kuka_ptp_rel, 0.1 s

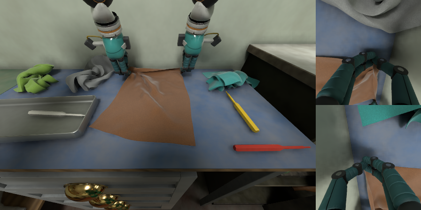R joints 80 33 -76 66 68 -68 -127, 618 -108 849, 31 0 -95, -95 -1 -31, 0, tips 0 -10 143, 12 -5 144, -12 -4 144. L joints 103 37 -118 79 91 -42 -114, 586 122 850, 32 0 -95, 95 -1 32, 0, tips 0 16 143, 12 8 142, -12 5 144. Torso joints 487. Base. Head 0 43. Camera 191 0 1049, 73 0 -68, 0 -100 0

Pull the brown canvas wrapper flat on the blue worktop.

R: PTP_REL {A1 0.00, A2 0.03, A3 0.00, A4 0.06, A5 -0.01, A6 -0.01, A7 0.03}
L: PTP_REL {A1 0.00, A2 0.01, A3 -0.02, A4 0.05, A5 -0.06, A6 0.03, A7 0.07}
